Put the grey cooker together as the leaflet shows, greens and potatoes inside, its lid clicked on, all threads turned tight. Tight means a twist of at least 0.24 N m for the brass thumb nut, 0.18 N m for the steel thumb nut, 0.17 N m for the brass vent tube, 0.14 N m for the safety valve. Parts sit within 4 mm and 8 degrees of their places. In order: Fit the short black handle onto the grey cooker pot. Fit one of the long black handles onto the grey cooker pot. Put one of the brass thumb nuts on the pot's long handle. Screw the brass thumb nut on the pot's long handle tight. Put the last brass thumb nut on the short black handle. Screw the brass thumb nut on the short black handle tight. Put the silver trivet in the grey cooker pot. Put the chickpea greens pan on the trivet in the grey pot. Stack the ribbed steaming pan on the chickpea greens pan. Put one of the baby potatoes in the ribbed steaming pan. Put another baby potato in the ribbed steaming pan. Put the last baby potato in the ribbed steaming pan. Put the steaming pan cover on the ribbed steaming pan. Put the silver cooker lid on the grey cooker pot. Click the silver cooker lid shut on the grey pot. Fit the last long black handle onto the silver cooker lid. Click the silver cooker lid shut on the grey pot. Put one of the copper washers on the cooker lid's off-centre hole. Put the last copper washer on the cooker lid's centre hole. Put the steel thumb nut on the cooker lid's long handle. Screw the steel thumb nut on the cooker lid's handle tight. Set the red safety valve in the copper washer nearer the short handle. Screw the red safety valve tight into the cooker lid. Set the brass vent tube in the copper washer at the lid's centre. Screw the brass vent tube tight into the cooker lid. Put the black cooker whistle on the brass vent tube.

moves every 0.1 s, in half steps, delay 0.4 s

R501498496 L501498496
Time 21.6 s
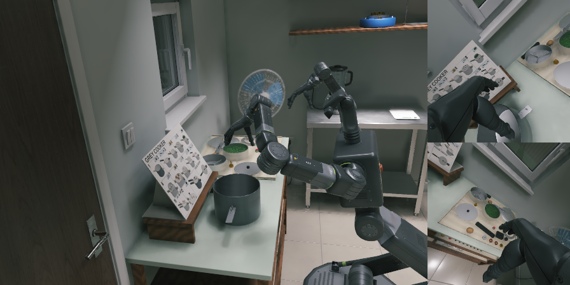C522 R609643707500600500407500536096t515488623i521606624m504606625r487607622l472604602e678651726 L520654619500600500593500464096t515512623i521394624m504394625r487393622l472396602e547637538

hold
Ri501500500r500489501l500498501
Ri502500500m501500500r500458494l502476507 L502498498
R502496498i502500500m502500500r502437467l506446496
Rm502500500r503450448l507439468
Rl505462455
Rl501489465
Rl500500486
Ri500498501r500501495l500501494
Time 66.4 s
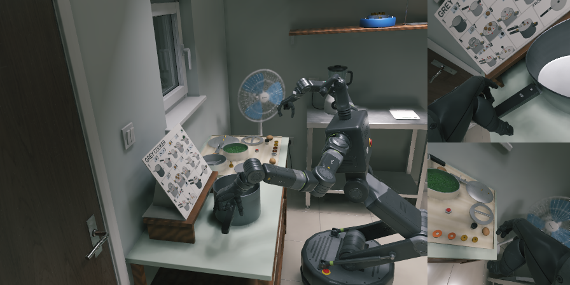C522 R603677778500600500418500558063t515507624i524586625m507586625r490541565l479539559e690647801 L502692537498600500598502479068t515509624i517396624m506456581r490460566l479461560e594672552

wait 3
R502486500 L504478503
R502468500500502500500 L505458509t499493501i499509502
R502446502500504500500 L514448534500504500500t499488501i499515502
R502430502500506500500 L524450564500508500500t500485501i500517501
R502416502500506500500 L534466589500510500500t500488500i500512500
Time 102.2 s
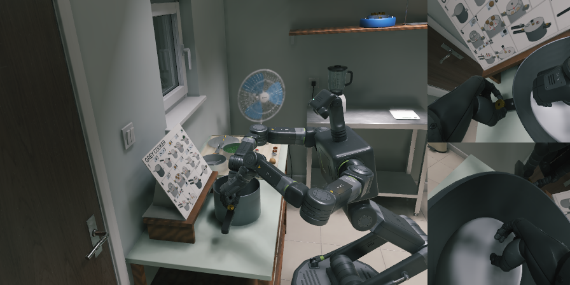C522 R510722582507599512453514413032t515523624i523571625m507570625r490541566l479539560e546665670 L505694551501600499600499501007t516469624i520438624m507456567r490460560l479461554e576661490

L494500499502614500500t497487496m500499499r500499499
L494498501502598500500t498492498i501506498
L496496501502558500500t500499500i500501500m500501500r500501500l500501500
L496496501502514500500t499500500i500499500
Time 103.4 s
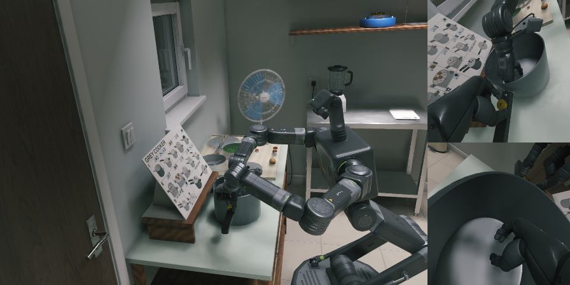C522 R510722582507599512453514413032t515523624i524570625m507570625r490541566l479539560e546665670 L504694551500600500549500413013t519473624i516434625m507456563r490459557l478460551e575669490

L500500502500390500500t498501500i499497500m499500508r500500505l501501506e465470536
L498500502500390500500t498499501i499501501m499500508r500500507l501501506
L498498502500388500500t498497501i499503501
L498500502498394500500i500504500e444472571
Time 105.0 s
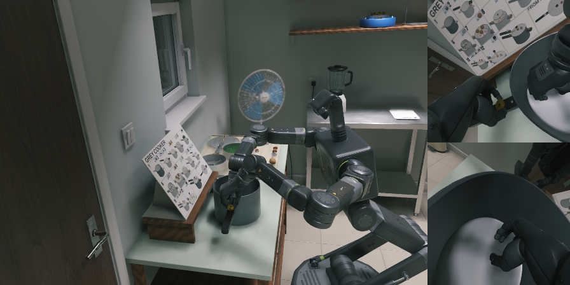C522 R510722582507599512453514413032t515523624i524571625m507570625r490541566l479539560e546665670 L505694551501600499598499481008t516470624i516438625m506457569r490460561l479460555e578663488

Ri502510502 L496500501502598500500t498494499i500505499m500500499e451508546
L496498501502560500500t500499500i500501500m500500501r500501501l500501501
L496498501500518500500t500500499i500499500m500500502
L498498502500482498500t500501500
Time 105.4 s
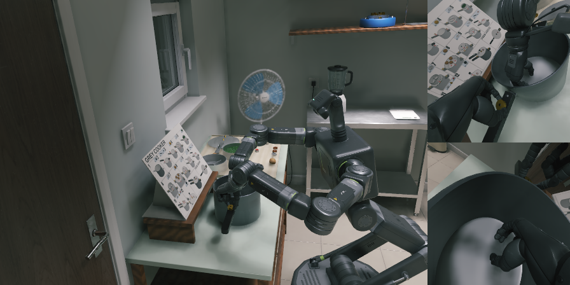C522 R510722582507599512453514413032t515523624i523571625m507570625r490541566l479539560e546665670 L505694551500600499559499419009t518471624i516438625m506457565r491460558l479460553e577668489

L500498502500452498500t499501500i500499500
L500500502500422500500t500502500i500498500
L500500502500404500500t500503500i500497500e544482462
L500498502500398500500
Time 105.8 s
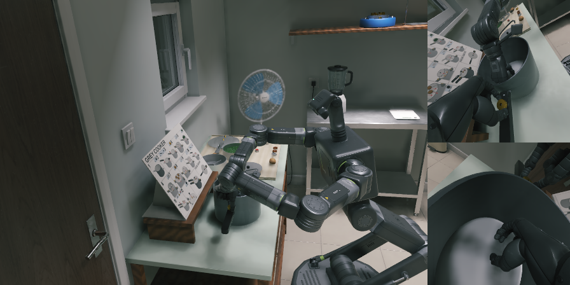C522 R510722582507599512453514413032t515523624i524570625m507570625r490541566l479539560e546665670 L505694551499600500519500402012t518473624i516436625m506457565r491460558l479461553e571669494

L499498504500398500500t499501500i500497500m500500502r500500502l500500502
L499498504500396500500m500499504l500500503
L500500502500394500500t498500500i499498500m500500506r499499504
L498498502500390502500m500500502r499500504l501501503e467470534
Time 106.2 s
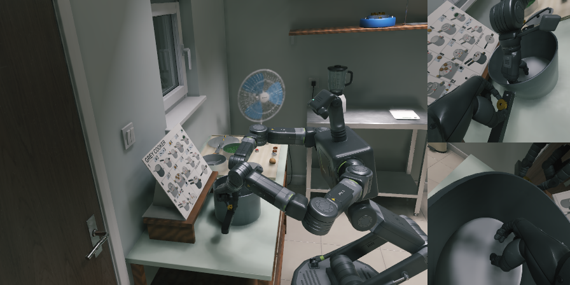C522 R510722582507599512453514413032t515523624i524570625m507570625r490541566l479539560e546665670 L504694551500600499562499422015t518475624i516434625m506457566r491460559l479461553e578667488

L498500502500388502500m500500502r500499503
L498498502500388500500m500500502r500500502l500500502
Ri502511502 L498500502500394498500r500500502e444476569
L500500502498430498500m500500502r500500502l500500501
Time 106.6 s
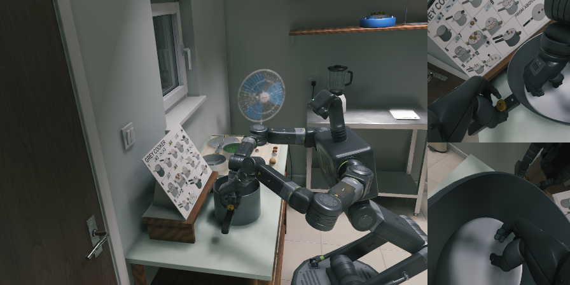C522 R510722582507599512453514413032t515523624i524570625m507570625r490541566l479539560e546665670 L505694551501600500599499484018t516476624i515431625m506456570r490460561l478461556e578663488

Lm500500502l500500501
L500500500498494498500
L500500500
hold
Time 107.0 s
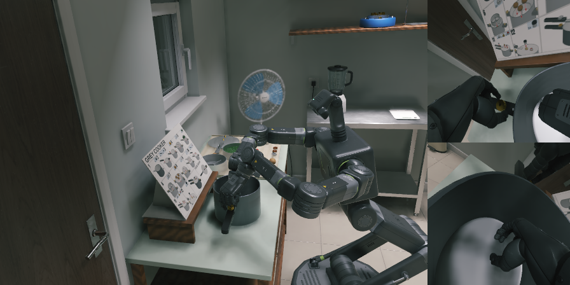C522 R510722582507599512453514413032t515523624i524570625m507570625r490541566l479539560e546665670 L504694551499600501582500557019t516477624i515430625m506457572r490460565l478461558e568657499

L500500502500500500500
hold
hold
hold
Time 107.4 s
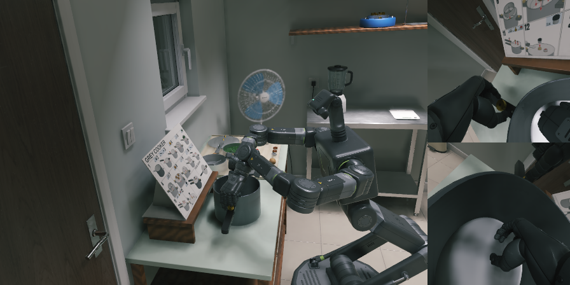C522 R510722582507599512453514413032t515523624i524570625m507570625r490541566l479539560e546665670 L504694551500600500574500567018t516477624i515430625m506457574r490460566l478461559e566656502

L500502502t499499500i500502500
Lt500493499i501506499m500500499r500500499
L500502502t500498500i500502500m500499500r499500500
Lt500496500i500504500
Lt501493498i501507498r500500499l501500499
Lt500499500i500501500m500500501r501500500l501500500
Lt500495499i500505499
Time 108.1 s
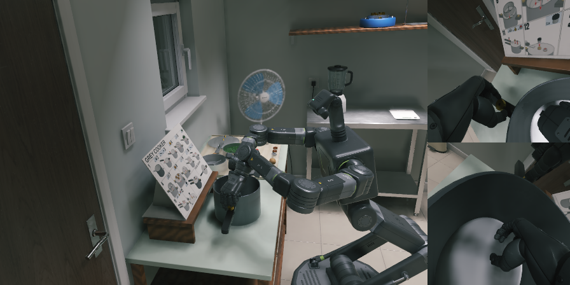C522 R510722582507599512453514413032t515523624i524570625m507570625r490541566l479539560e546665670 L504694551500600500574500567013t515473624i515433625m506457573r490460566l478461559e566656502

Ri501511502 Lt501485496i502515496m500500497r500500498l500499498
Lt502475491i504525490m500500497r500500497l501500497
L498500502500508500500t502475491i504525490m500500497l501500497
L498500502500548500500i504524491m500500497r500500497l501500498
L500500500500590498500t502477492i504522492m500500497r500500497l500500498
L502500498500614500500t502480493i503518493m500500497l500500498e560524429
L500500498500620500500t501484495i503514495m500500497r499500497l500500498
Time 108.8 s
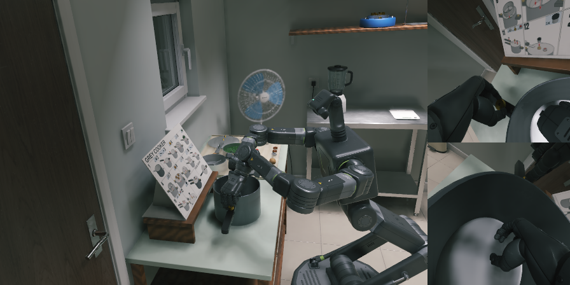C522 R510722582507599512453514413032t515523624i524570625m507570625r490541566l479539560e546665670 L504694551500600500574500567009t515470624i515437625m507456572r490460564l479461557e566656502

L500500498500616500500t499487496i502511497m500500497l500499498
L498500498502610500500t498490497i501508498m500500497r500499497l500499498
L496500499502606502500t498491498i501507498m500500497r500499498e514522486
L496500499502602502500t497492498i500506498l500499499
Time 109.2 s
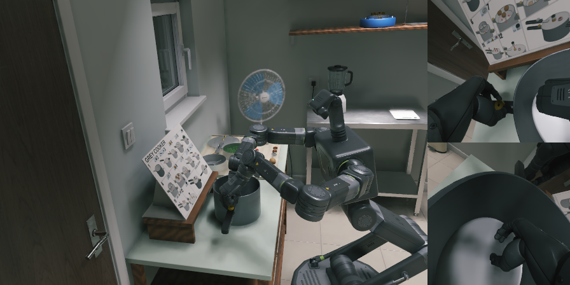C522 R510722582507599512453514413032t515523624i523571625m507570625r490541566l479539560e546665670 L504694551501600500598499522008t517470624i515438624m507456569r491460560l479461555e573660493

L496498499502602500500t497492498i501505499m500499498r500499499l500499499e473528521
L494500499502612500500t497492498i501504499
Ri502510503 L494500501502602500500t498495499i501503499
L494498501502564500500t500499500i500501500m500501501
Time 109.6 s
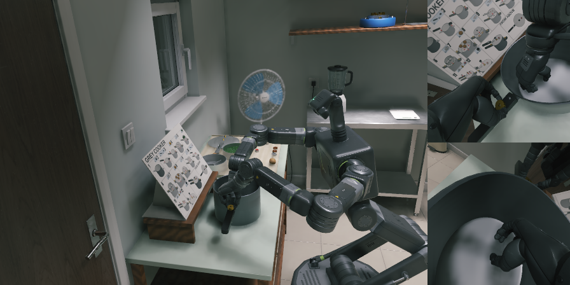C522 R510722582507599512453514413032t515523624i523571625m507570625r490541566l479539560e546665670 L505694551501600499584499446009t517471624i516438625m507456565r490459557l479460552e579665487

L496498501500518500500t499500500i499499500r500501501l500501501
L496498501500482500500t498501500i499498500
L496498501500452500500t498501500i500498500
Ri502512501 L498498502500422500500t498502500i500497500
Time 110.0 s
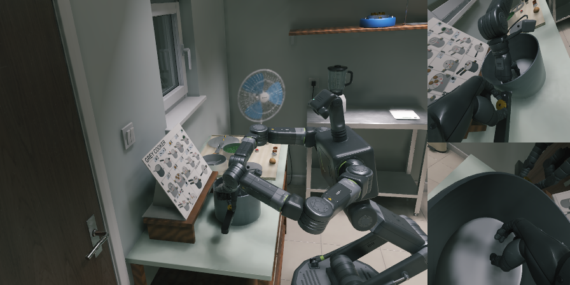C522 R510722582507599512453514413032t515523624i523570626m507570625r490541566l479539560e546665670 L505694551500600500527500404011t518472624i516438625m507455563r490458557l478459551e572670493

L500498502500404500500t499503499i500497500
L500500502500398500500
Ri502512501 L499500504500398500500m500500501
L500498502500396500500t499500500i500498500m500500505r500500502l501501504
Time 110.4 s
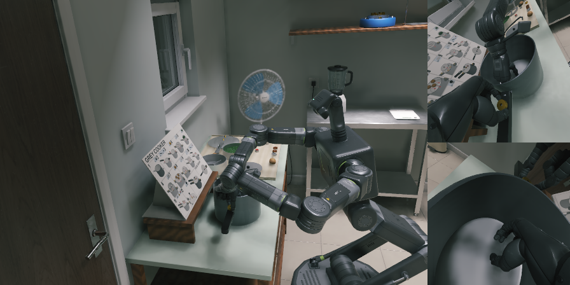C522 R510722582507599512453514413032t515523624i523569627m507570625r490541566l479539560e546665670 L504694551500600500533500406014t519474625i515436625m507456564r490459557l478460552e573670493

L500500502500394500500t498500500i500498500m500500506r499499505l501501503e486472514
L498500502500392500500i500498500m499500506r500500505
L498500502500388500500t498499500i499501500m499500506r500500506l500500505
L498500502498388500500t499496500i499503500
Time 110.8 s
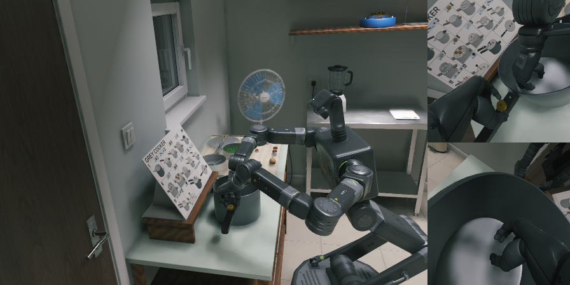C522 R510722582507599512453514413032t515523624i524570626m507570625r490541566l479539560e546665670 L504694551501600500586499449018t517477624i515433625m507456564r490459558l478460552e579667487

L498500502498392500500e444468573
L500500502498428500500t500496500i500504500e464464554
L500500502498476498500t500497500
L500504500498538498500i501503500e519496476
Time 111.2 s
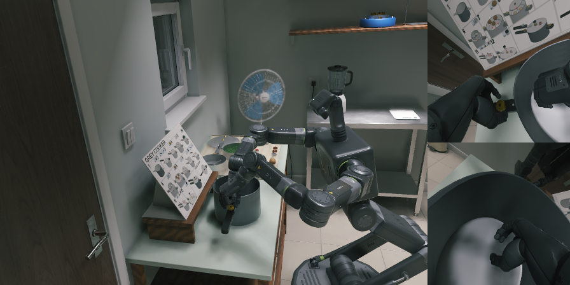C522 R510722582507599512453514413032t515523624i524570625m507570625r490541566l479539560e546665670 L504694551500600501597500523019t515477624i515431625m506457572r490459563l479461556e573662493

L500502500500588498500t501489497i502511497m500500498r500500498l500500498
L502500498500614498500t502479494i503521493m500500497r500500497l501500497
L500500498500620500500t502474490i504524490m500500497
L500500498500616500500t500476491i504522491m500500497r500500497l501499497
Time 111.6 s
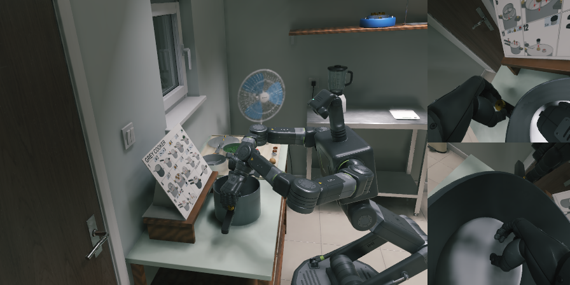C522 R510722582507599512453514413032t515523624i524571625m507570625r490541566l479539560e546665670 L504694551499600500575500567012t515472624i515434625m506457574r490459566l478461560e566656502

L499500496502610500500t498478492i503519492m500500497r500500497
L497498495502606500500t496482494i500516494m500500497l500500498
L495498495502604502500t496484495i500514495m500500497r500500497l500500498
Ri502509502 L493500495502606502500t495488496i499510497m500500497l500500498
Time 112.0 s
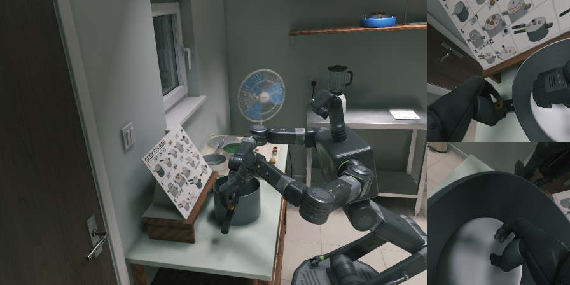C522 R510722582507599512453514413032t515523624i524571625m507570625r490541566l479539560e546665670 L504694552501600500600499502006t519469624i516439624m506457571r490459563l479461557e576661491

L491500495502612500500t494491497i499506498m500500497r500499497l500499498
L490498497502602500500t496494499i500504499m500500499r500500499l500500499e453508546
L490498499502564500500t498499500i501502500m500500501r500500501l500500501
Ri502508502 L492496499502520500500t499500500i501500500m500500502
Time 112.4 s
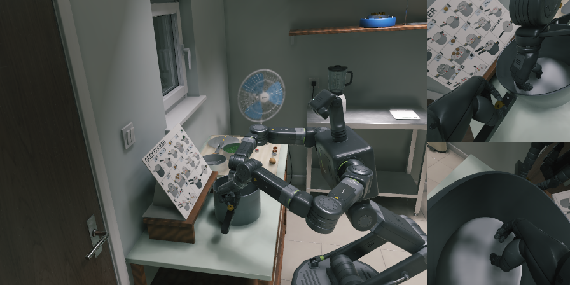C522 R510722582507599512452514413033t515523624i524572625m507570625r490541566l479539560e546665670 L505694552501600499575499433005t520469624i517441624m506456567r490460560l479460554e579667487

L492498499502484500500t498501500i501500500
L494498499500456500500t497501499i501499499
L496500499500426500500t496502499i500499499
L498498500500404500500t495505500i500495500m500500502r500500502l500500501
